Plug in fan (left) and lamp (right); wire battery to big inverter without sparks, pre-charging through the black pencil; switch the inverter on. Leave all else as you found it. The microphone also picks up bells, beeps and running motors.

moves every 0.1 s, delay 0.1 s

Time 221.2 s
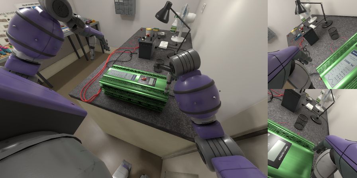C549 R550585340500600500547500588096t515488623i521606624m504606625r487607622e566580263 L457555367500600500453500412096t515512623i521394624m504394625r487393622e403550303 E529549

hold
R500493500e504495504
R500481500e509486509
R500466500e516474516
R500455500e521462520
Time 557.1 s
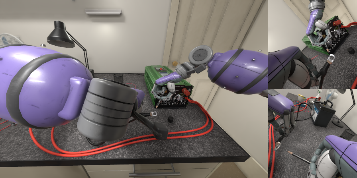C529 R532557337490598482410499545000t518538607i519552608m506545563r490544555e603528281 L503556316498594533471531409002t516468625i524448625m506452624r490457556e423507287 E500529

R501500503
R500500500
hold
hold
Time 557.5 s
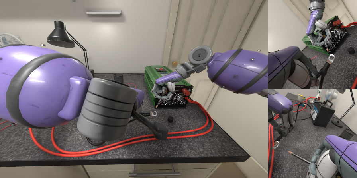C529 R532557337490598482410499545000t518538607i519552608m506545563r490544555e603528282 L503556316498594533471531409002t516468625i524448625m506452624r490457556e423507287 E500529

hold
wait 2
R501500500
R502500500
hold
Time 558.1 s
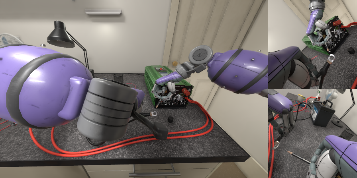C529 R532557337490598482410499544000t518538607i519552608m506545563r490544555e603528281 L503556316498594533471531409002t516468625i524448625m506452624r490457556e423507287 E500529

R501500500499500500500
hold
hold
L506498503
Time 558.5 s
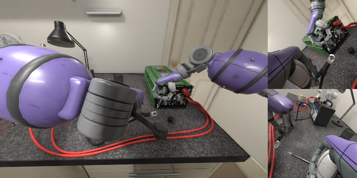C529 R532557337491598481410500544000t518537607i519552608m506545563r490544555e603528281 L503556316498594533471531409002t516468625i524448625m506452624r490457556e423507287 E500529

L512496506
L511497507
L506499507
L503500505
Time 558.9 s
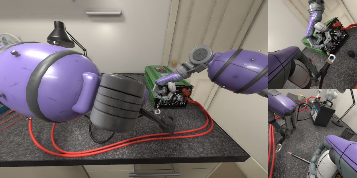C529 R532557337490598481410500544000t518537607i519552608m506545563r490544555e603528282 L507555318498594533471531409002t516468625i524448625m506452624r490457556e426506288 E500529

L502500503
hold
hold
hold
